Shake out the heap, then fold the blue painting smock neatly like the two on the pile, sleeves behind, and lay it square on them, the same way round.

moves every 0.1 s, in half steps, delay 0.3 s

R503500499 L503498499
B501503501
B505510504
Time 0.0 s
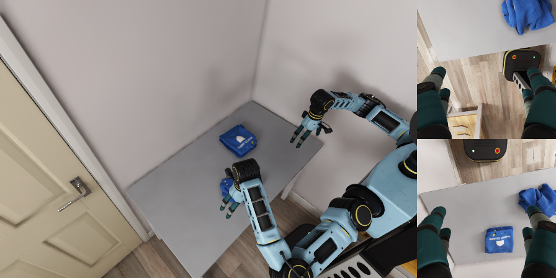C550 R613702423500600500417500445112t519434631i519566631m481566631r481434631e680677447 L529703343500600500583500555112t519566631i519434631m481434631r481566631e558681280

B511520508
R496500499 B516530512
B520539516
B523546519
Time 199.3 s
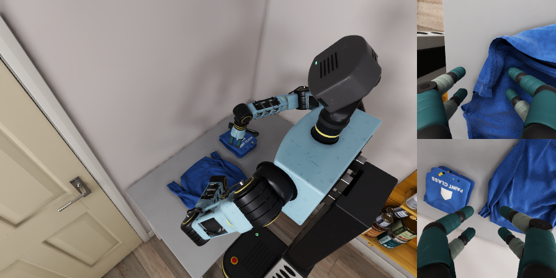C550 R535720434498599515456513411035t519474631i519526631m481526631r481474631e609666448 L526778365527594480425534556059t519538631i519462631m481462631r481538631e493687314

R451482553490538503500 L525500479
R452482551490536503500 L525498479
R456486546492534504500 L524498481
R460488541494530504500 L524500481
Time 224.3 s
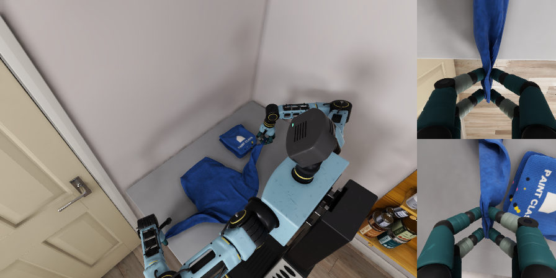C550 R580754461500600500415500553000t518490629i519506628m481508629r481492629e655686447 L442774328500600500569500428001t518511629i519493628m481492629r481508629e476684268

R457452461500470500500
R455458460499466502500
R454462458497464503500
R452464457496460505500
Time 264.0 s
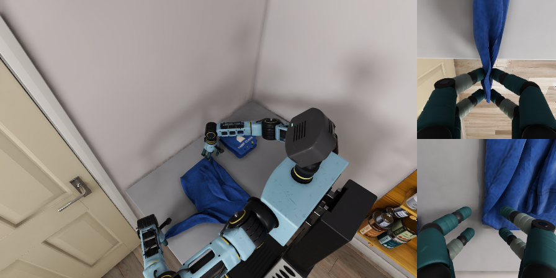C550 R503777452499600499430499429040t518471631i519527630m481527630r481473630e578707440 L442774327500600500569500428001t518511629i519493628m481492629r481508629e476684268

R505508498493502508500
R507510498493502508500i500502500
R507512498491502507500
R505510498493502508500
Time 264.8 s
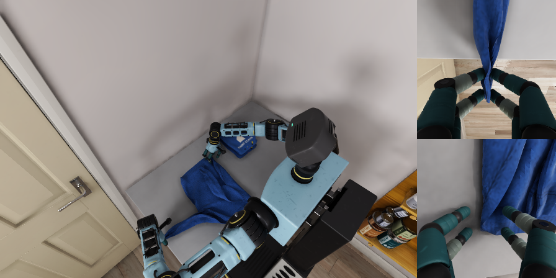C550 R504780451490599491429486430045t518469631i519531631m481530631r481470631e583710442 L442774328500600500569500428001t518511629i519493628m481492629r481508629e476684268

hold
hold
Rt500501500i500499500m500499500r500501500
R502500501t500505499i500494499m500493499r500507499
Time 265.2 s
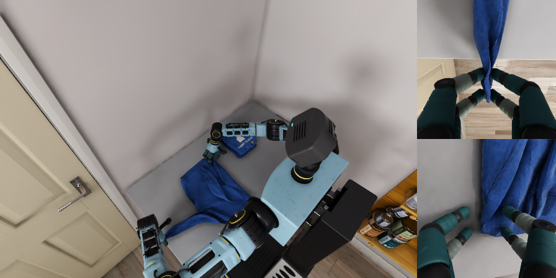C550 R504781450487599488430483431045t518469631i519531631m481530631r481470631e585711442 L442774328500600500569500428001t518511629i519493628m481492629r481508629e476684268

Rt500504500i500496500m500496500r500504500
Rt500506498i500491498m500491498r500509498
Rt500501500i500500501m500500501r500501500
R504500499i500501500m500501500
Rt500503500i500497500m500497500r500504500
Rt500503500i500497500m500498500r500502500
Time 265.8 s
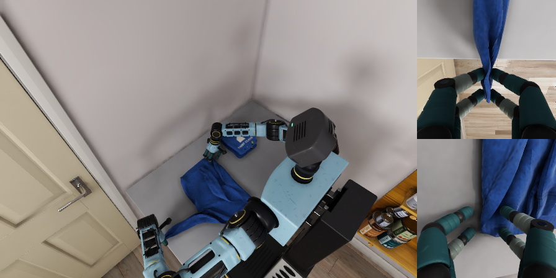C550 R504781451487599488430483431036t518474631i519526631m481525631r481475631e585711442 L442774328500600500569500428001t518511629i519493628m481492629r481508629e476684268

R504500501t500505499i500491498m500491498r500508498
Rt500501501i500499501m500499501r500500501
Rt500505499i500493498m500492498r500507498
Rt500499501i500503501m500503501r500497501
Rt500501500i500498500m500498500r500502500
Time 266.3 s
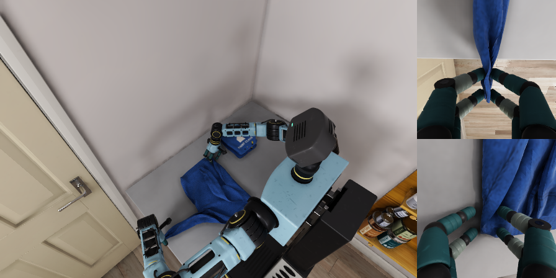C550 R504782451487599488430483431028t518478630i519522630m481522630r481479630e585711442 L442774328500600500569500428001t518511629i519493628m481492629r481508629e476684268

R504498501i500502501m500502501r500498501
Rt500502500i500498500m500498500r500501500
R504500499t500507498i500491497m500490497r500509497
Rt500502500i500497500m500497500r500503500
R503500499t500506498i500491497m500491497r500510497
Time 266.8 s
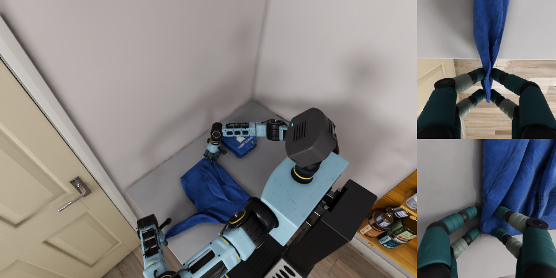C550 R504782451487599488430483431024t518479631i519520631m481519631r481481630e585711442 L442774328500600500569500428001t518511629i519493628m481492629r481508629e476684268

Rt500499501i500501501m500501501r500499501
Rt500505499i500494498m500493498r500506498
R501500498t500499501i500501501m500501501r500499501
Rt500507498i500490497m500490497r500510497
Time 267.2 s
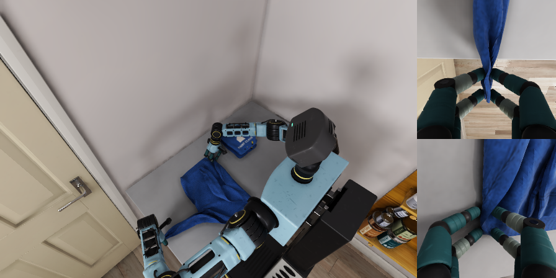C550 R504782451487599488430483431012t518485630i519513629m481512629r481487629e585712442 L442774328500600500569500428001t518511629i519493628m481492629r481508629e476684268

R499500496t500514494i500480490m500480490r500520490
R499498496t500519491i500474485m500474485r500526485
R498498495t500516492i500477487m500475485r500525485
R498498495m500475485
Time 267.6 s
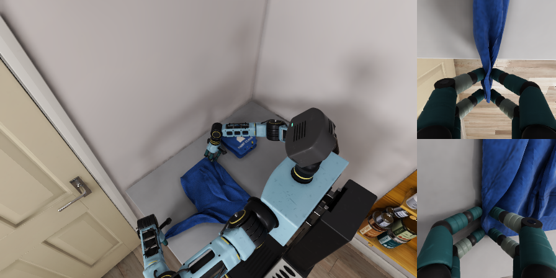C550 R504782451487599488430483431004t518488629i519509628m481508628r481491628e585712442 L442774328500600500569500428001t518511629i519493628m481492629r481508629e476684268

hold
Rr500525485
R503498499
Ri500478486m500474484
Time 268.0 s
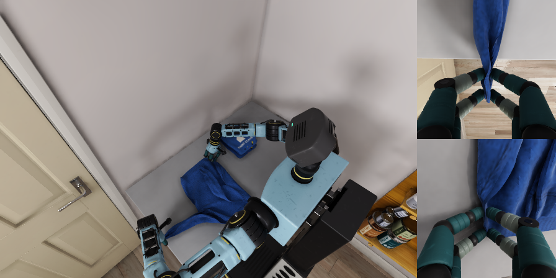C550 R503782450487599488430483431000t518490629i519506627m481508628r481492628e584712441 L442774328500600500569500428001t518511629i519493628m481492629r481508629e476684268

R503498499
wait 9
R503498499
R503496499501500498500
R501494498503500497500
R501492498504500495500
R501490498506500494500
R499488496510500491500
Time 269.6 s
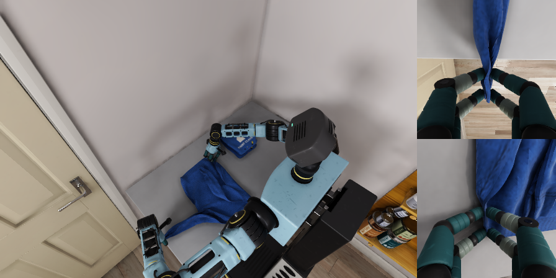C550 R503782450488599489430483431000t518490629i519506627m481508629r481492628e584711441 L442774328500600500569500428001t518511629i519493628m481492629r481508629e476684268

R496488494510500489500
R494488492511500487500
R494488492514500486500
R493488489514500484500
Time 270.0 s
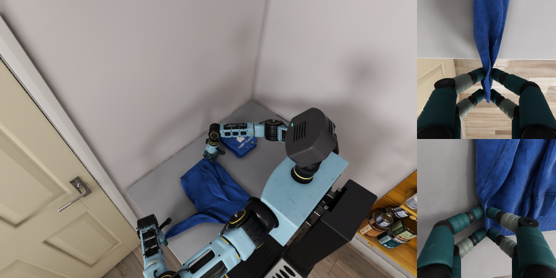C550 R503780449491599492429488430000t518490629i519506627m481508629r481492628e582710441 L442774328500600500569500428001t518511629i519493628m481492629r481508629e476684268

R491488488517500483500
R490488488517500483500
R486488485517500483500
R485492484519500481500
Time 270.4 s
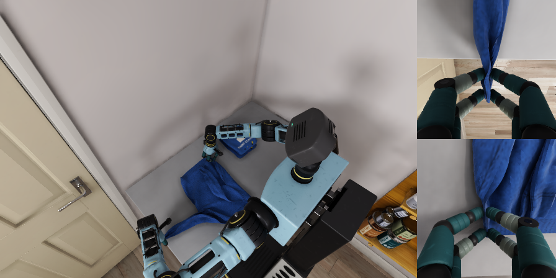C550 R502779448499600499429499430000t518490629i519506627m481508629r481492628e577708438 L442774328500600500569500428001t518511629i519493628m481492629r481508629e476684268

R485494484519500481500
R486496485517498483500
R488498485515498486500
R492498487513500488500
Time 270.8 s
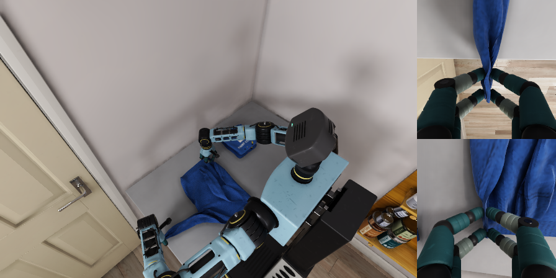C550 R499777446510599509429513430000t518490629i519506627m481508629r481492628e568705431 L442774328500600500569500428001t518511629i519493628m481492629r481508629e476684268

R497498490509500493500
hold
hold
R506498500
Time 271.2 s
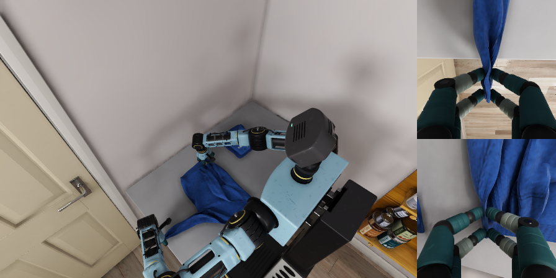C550 R497777444519597518432526432000t518490629i519506627m481507629r481492628e558702419 L442774327500600500569500428001t518511629i519493628m481492629r481508629e476684268

hold
hold
hold
hold
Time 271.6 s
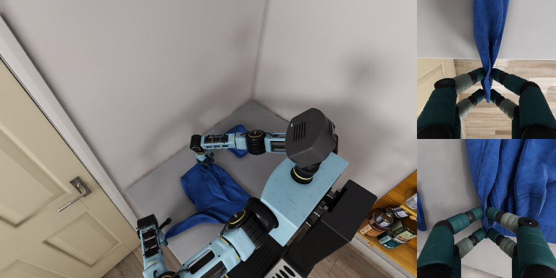C550 R496777444521596519432528432000t518490629i519505627m481507629r481492628e556701414 L442774328500600500569500428001t518511629i519493628m481492629r481508629e476684268

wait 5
R505498498502500501500
hold
R503498497505500504500
R500500494507500505500
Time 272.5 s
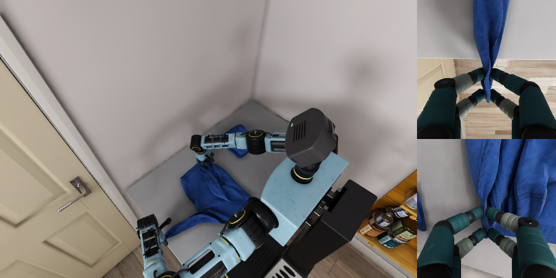C550 R496777444521596519432528432000t518490629i519505627m481507629r481492628e556701415 L442774328500600500569500428001t518511629i519493628m481492629r481508629e476684268

R498500493508500507500
R499502491510500508500
R497502490510500508500
R497502490509500510500
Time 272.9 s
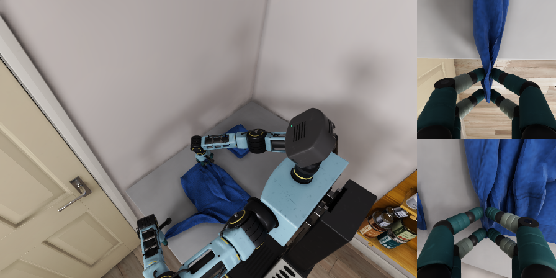C550 R496777443519596522432529433000t518490629i519505627m481508629r481492628e558702417 L442774327500600500569500428001t518511629i519493628m481492629r481508629e476684268

R497502490509500510500
R497502490511500510500
R497502490512500508500
R494502492512500508500
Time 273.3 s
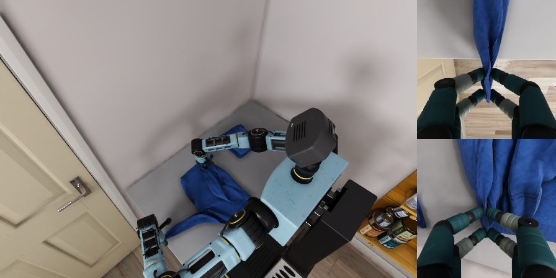C550 R494778442515595527430530435000t518490629i519505627m481508629r481492628e560704420 L442774328500600500569500428001t518511629i519493628m481492629r481508629e476684268

R494502492510500508500
R496502492508500507500
R500500494506500506500
R501500496
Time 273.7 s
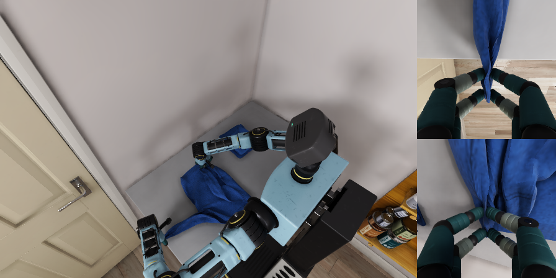C550 R493778441510594534429531437000t518490629i519505627m481508629r481492628e562705422 L442774328500600500569500428001t518511629i519493628m481492629r481508629e476684268

hold
hold
hold
hold
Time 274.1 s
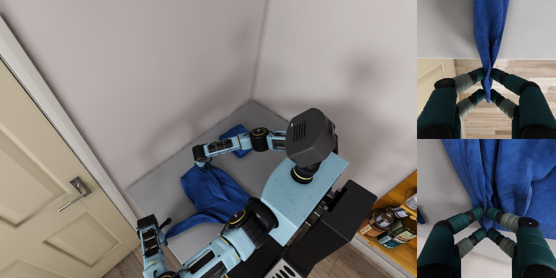C550 R492779440507592538428531438000t518490629i519505627m481508629r481492628e562706423 L442774327500600500569500428001t518511629i519493628m481492629r481508629e476684268

R503498499499500502500i500478487m500475485r500525485
R501498498497500503500t500514493i500481489m500478487r500522487
R499500497494498504500t500511495i500486493m500482491r500518491
R498500495491498507500t500510496i500488494m500484492r500516493
R496500492488496509500t500507498i500492497m500489495r500511496
R496500492486496510500t500498501i500504502m500501500r500499500e508496518
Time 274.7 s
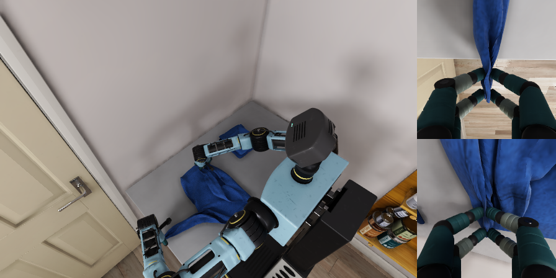C550 R492779440506593537427530438000t518490629i519505627m481508629r481492628e563706423 L442774328500600500569500428001t518511629i519493628m481492629r481508629e476684268

R496500494484496509500t500493502i500511503m500509502r500491502
R496498494483496511500t500490502i500514503m500512502r500488502
R498498495483496511500t500491501i500512502m500512502r500488502
R499498496483496511500i500508501
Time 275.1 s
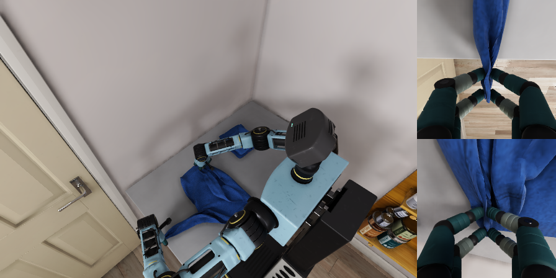C550 R491779439502595532427523435001t518490629i519507628m481508629r481492629e564707425 L442774328500600500569500428001t518511629i519493628m481492629r481508629e476684268

R503500499483496511500m500504500
R503498499484496509500t500497500i500504500m500503500r500497500
R504496499489498507500
R503492499
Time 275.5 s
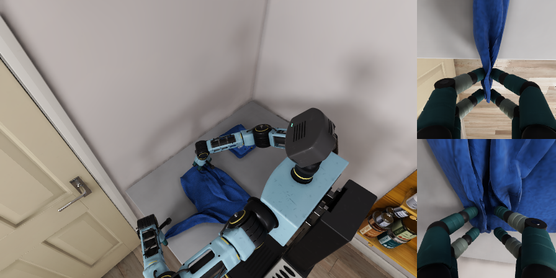C550 R490779437495597523428512432024t518480631i519520631m481520631r481480631e567707429 L442774328500600500569500428001t518511629i519493628m481492629r481508629e476684268

R504488499
R504484499
R506478500
R506472500
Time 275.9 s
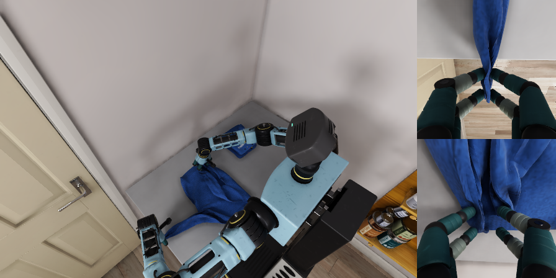C550 R490779437491598516429504430030t518477631i519523631m481523631r481477631e570707432 L442774328500600500569500428001t518511629i519493628m481492629r481508629e476684268

R508468501
R508466501
R508466501
R508468503
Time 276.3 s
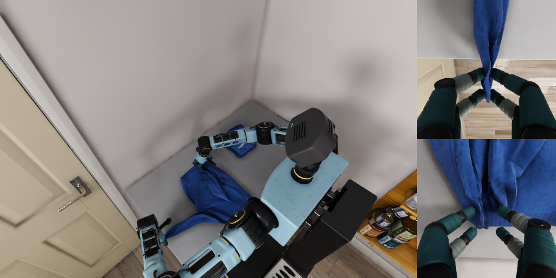C550 R490776437490598516429504430031t518477631i519523631m481523631r481477631e571707433 L442774327500600500569500428001t518511629i519493628m481492629r481508629e476684268

R508474503
R506480502
hold
hold
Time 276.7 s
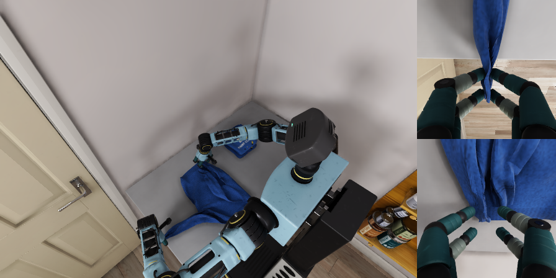C550 R491770437490598516429504430031t518477631i519523631m481523631r481477631e572705436 L442774328500600500569500428001t518511629i519493628m481492629r481508629e476684268

hold
hold
R504496499t500490500i500510500m500510500r500490500 L504496501
R506494500 L504494501500502500500
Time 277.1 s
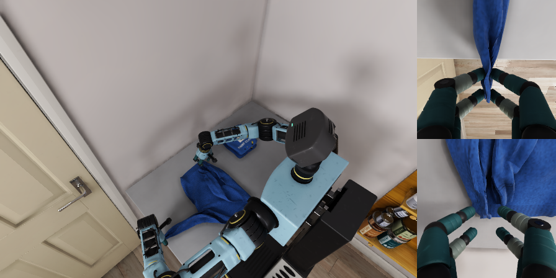C550 R491768438491598515429504430031t518477631i519523631m481523631r481477631e572704437 L442774328500600500569500428001t518511629i519493628m481492629r481508629e476684268

R508488503i500508500m500509500 L506488502
R509482505 L506484502500504500500
R513474507 L509480505500506500500
R518468509 L510474508500508500500
R523462513 L511468510500510500500
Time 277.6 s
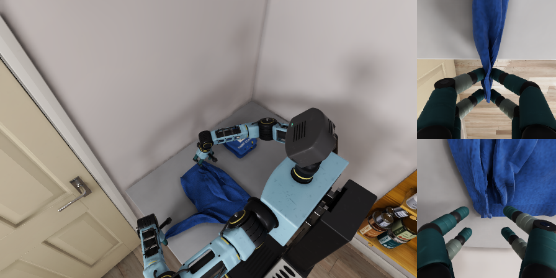C550 R492767438491598516429504430049t518467631i519532631m481532631r481468631e573704437 L442773328500600500568500427001t518511629i519493628m481492629r481508629e476684268

R528456516 L513464511500512500500
R534454518 L517460512500516500500
R539456522t500494500i500506500m500506500r500494500 L518456515500516500500
R542460526t500485500i500516500m500515500r500484500 L521450518500518500500
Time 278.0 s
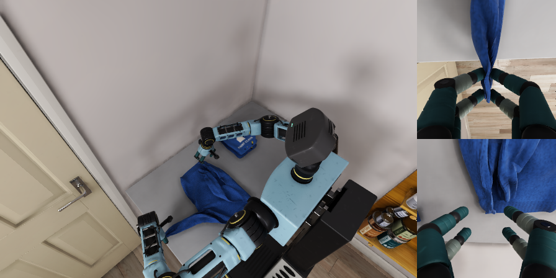C550 R494761439490598516429504430050t518467631i519533631m481533631r481468631e575702440 L443769329500600500565500424001t518511629i519493628m481492629r481508629e476682267

R546464527 L524446523500520500500
R551470529498500499500 L527444525500522500500
R554472532e549486530 L530442528500524500500
R559474536496500499500e553488530 L533440533498526499500
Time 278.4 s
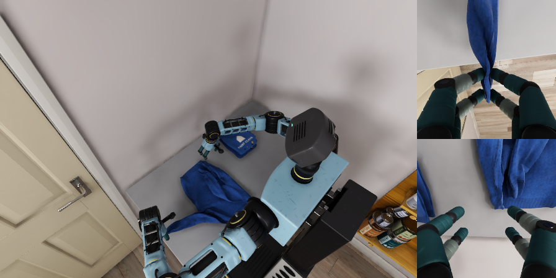C550 R500754443490598516429504430068t518457631i519541631m481541632r481459631e581700445 L446761332500600501557501418001t518511629i519493628m481492629r481508629e477680266

R563474538e556486528 L536438536498528499500
R569478540496500499500e560486528 L539440539500530500500
R572478541496500499500e565488526 L542444543500530500500
R577480545496502499500 L544448543500530500500
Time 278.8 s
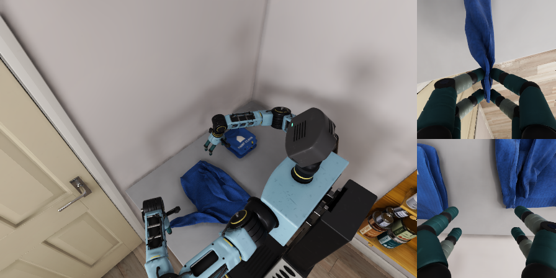C550 R509749449490598514429503430080t518452631i519548631m481547631r481452631e589698450 L451751337500600500544500410001t518511629i519493628m481492629r481508629e477679266

R583480547494502498500 L543452545500530500500
R588482551 L545456546501536498500
R594484553 L546460549503540497500
R597486556497500497500 L551462552506544496500
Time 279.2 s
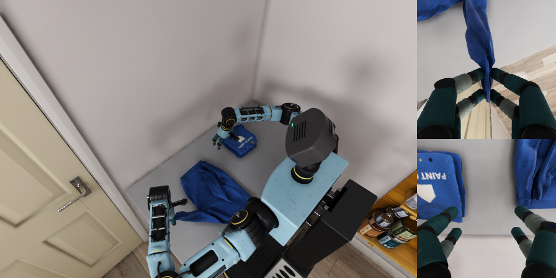C550 R521746456490599513428502430080t518452631i519548631m481547631r481452631e601697455 L457742344499600500528500404001t518511629i519493628m481492629r481508629e475681269

R601486557497500497500 L552462557508544496500
R601488557 L555464560510546497500
R599492557496500499500 L556466563508546496500
R590494551 L559468566508546496500
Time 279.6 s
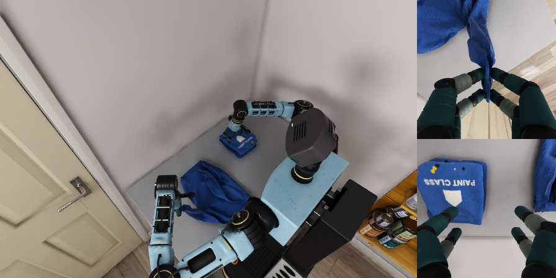C550 R536743465491599511428501430080t518452631i519548631m481547631r481452631e616695457 L465735352501600502505502400001t519511629i519493628m481492629r481508629e472686274

R581496546496502499500 L560472568508546494500r500474484
R567496537 L560476568508546494500e482524581
R553498530 L560482568508546494500e485522582
R539498521 L560488568510546497500
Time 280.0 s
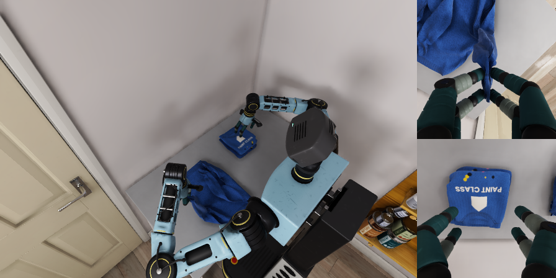C550 R552742474491599509428500430080t518452631i519548631m481547631r481452631e631692456 L475730363504600506479507403001t519511629i519493628m481492629r481508629e468692284

R527500514 L560492568511546498500
L562496569513546498500
L564498570515544499500
L565502572515544499500
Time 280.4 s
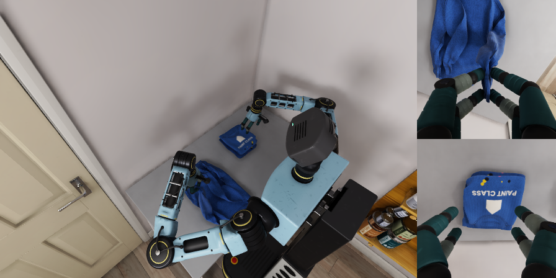C550 R561742479492599508428499431080t518452631i519548631m481547631r481452631e639689454 L485727375509599509454512412001t519511629i519493628m481492629r481508629e466697298

L567502573515544499500
L569504574515544499500
L567504575515544499500
L565506572517544500500
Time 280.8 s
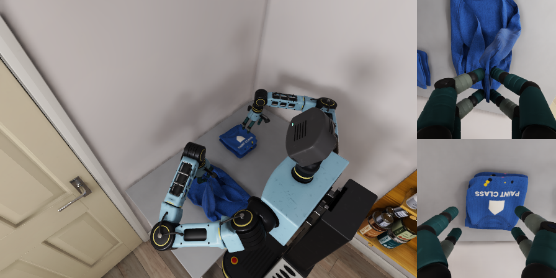C550 R562742480492599508428500431080t518452631i519548631m481547631r481452631e640689454 L495727388512598513433518428001t519511629i519493628m481492629r481508629e466700311

L564506570517544500500
L564508565517544500500
L561508562517542500500
L556510558517540500500
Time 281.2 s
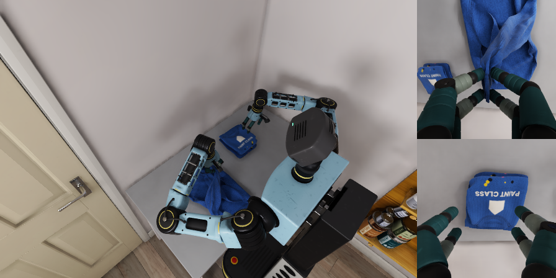C550 R562742480492599508428500431080t518452631i519548631m481547631r481452631e640689454 L507728401517597517417523450001t519511629i519493628m481492629r481508629e469703325

L553514555517536500500
L552522551516532502500
L551530548516530502500
L549538547516530502500
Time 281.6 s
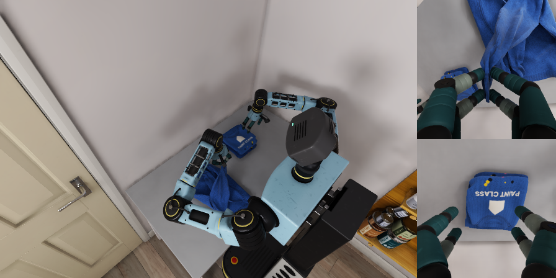C550 R562742480492599508428500431080t518452631i519548631m481547631r481452631e640689454 L517729412522595521407527474001t519511629i519494628m481492629r481508629e473704335

L545544546516530502500
L544548543516530502500
L541550540516528502500
L540552536516528502500
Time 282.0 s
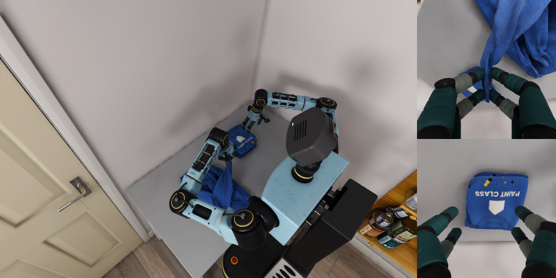C550 R562742480492599508428500431080t518452631i519548631m481547631r481452631e640689454 L526735421525594525404527494001t519511629i519493628m481492629r481508629e477706342

L535552532516528502500
L530550528516528502500
L525546524514526503500
L522542521512520502500
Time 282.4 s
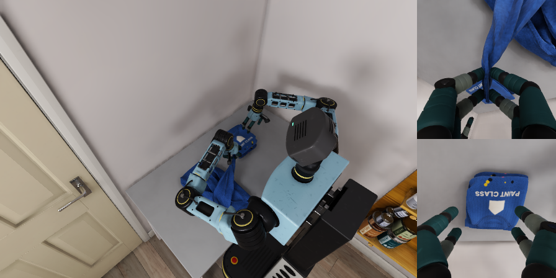C550 R562742480492599508428500431080t518452631i519548631m481547631r481452631e640689454 L533743428529592528404526513001t519511629i519493628m481492629r481508629e482709346

L521540518508514501500
L522540516506510500500
L521538514506508502500
L519536511506508502500
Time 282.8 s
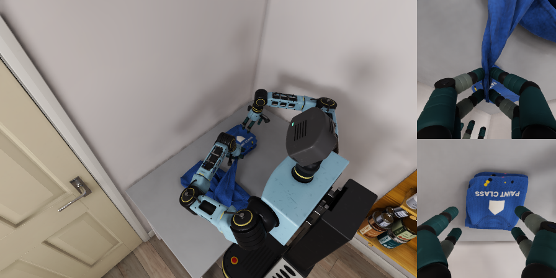C550 R562742480492599508428500431080t518452631i519548631m481547631r481452631e640689454 L538751433532590530407523528001t519511629i519494628m481492629r481508629e486712349

L518532509506508502500
L517528506506508502500
L513526505506508502500
L512524502
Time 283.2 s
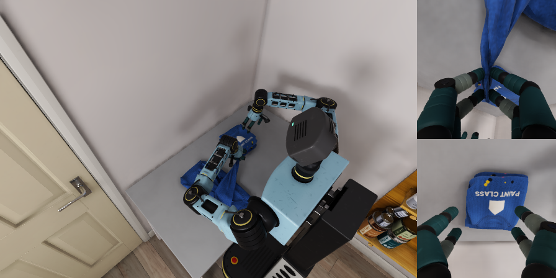C550 R562742480492599508428500431080t518452631i519548631m481547631r481452631e640689454 L542757436533589531408522534001t519511629i519494628m481492629r481508629e489714350

L510522501504506501500
L506520500504506501500
L505516498504506501500
L503514497
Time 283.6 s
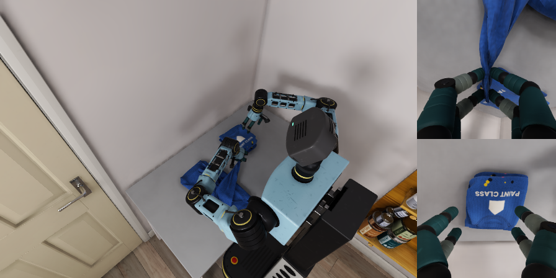C550 R562742480492599508428500431080t518452631i519548631m481547631r481452631e640689454 L544762437533589532410520538001t519511629i519494628m481492629r481508629e492716351

L503512497502504501500
L503510497
L503506497502502501500
L501504496502502501500
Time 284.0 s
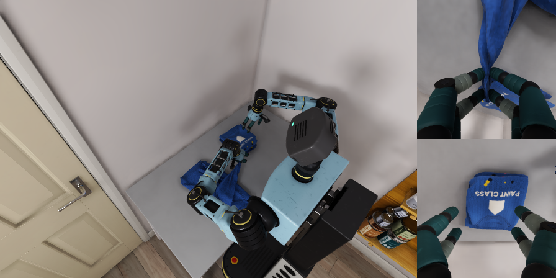C550 R562742480492599508428500431080t518452631i519548631m481547631r481452631e640689454 L545765437533589532411519541001t519511629i519494628m481492629r481508629e493717351

hold
hold
hold
hold
